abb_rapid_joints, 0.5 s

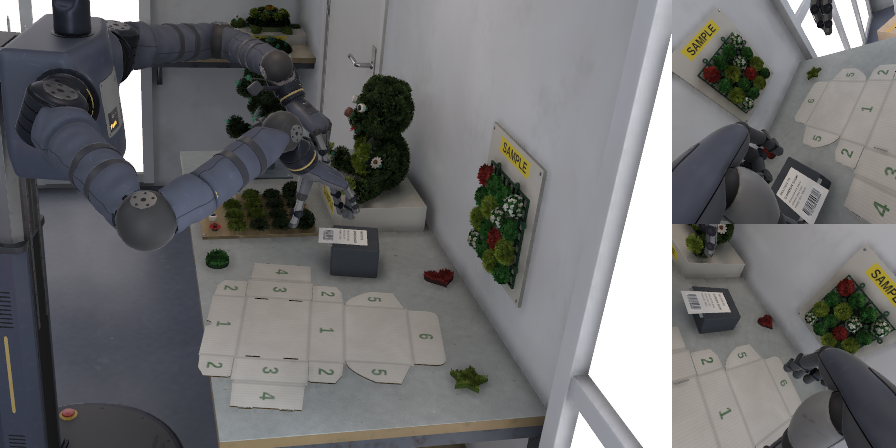R joints 70 51 -63 109 70 -69 18, 551 -164 283, 0 0 -100, 80 59 0, 96, tips 15 -11 124, 21 104 125, 4 104 125, -12 105 122, -28 103 103. L joints 78 54 -78 118 65 -60 34, 519 138 269, 3 -5 -100, -83 55 -5, 55, tips 15 1 125, 15 -95 125, 6 -44 74, -10 -40 66, -22 -39 60. Torso joints 771. Base. Camera 544 -1702 1038, 2 89 -45, 100 1 7
T_ROB_R: MoveAbsJ [70.2,50.7,-63.1,108.7,70.4,-69.3,18.2], vmax, fine, tool0;
T_ROB_R: g_MoveTo 96.0;
T_ROB_R: Set_thumb [15.1,-10.6,123.5];
T_ROB_R: Set_index [21.1,103.6,124.9];
T_ROB_R: Set_middle [4.0,104.4,125.2];
T_ROB_R: Set_ring [-12.5,104.5,121.7];
T_ROB_R: Set_little [-28.1,103.4,102.6];
T_ROB_L: MoveAbsJ [78.4,54.3,-78.5,117.8,65.1,-60.1,34.2], vmax, fine, tool0;
T_ROB_L: g_MoveTo 55.1;
T_ROB_L: Set_thumb [15.5,0.8,124.5];
T_ROB_L: Set_index [15.5,-94.8,125.4];
T_ROB_L: Set_middle [6.3,-43.7,74.2];
T_ROB_L: Set_ring [-9.8,-40.1,66.3];
T_ROB_L: Set_little [-21.5,-39.3,59.7];
Set_torso [770.8];
Set_base [0.0,0.0,0.0];

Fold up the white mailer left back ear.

T_ROB_R: MoveAbsJ [61.4,52.9,-66.4,104.1,80.2,-57.8,-10.9], vmax, fine, tool0;
T_ROB_R: Set_thumb [15.1,-9.0,123.7];
T_ROB_R: Set_index [21.1,102.5,124.9];
T_ROB_R: Set_middle [4.0,103.3,125.2];
T_ROB_R: Set_ring [-12.5,103.6,121.7];
T_ROB_R: Set_little [-28.0,102.9,103.5];
T_ROB_L: MoveAbsJ [69.6,44.7,-85.5,101.9,69.4,-41.5,8.1], vmax, fine, tool0;
T_ROB_L: g_MoveTo 42.2;
T_ROB_L: Set_thumb [15.0,-8.0,117.4];
T_ROB_L: Set_index [15.0,-84.5,116.1];
T_ROB_L: Set_middle [6.3,-43.7,74.3];
T_ROB_L: Set_little [-21.3,-39.3,59.8];
Set_torso [771.8];
Set_base [-0.1,0.0,0.0];
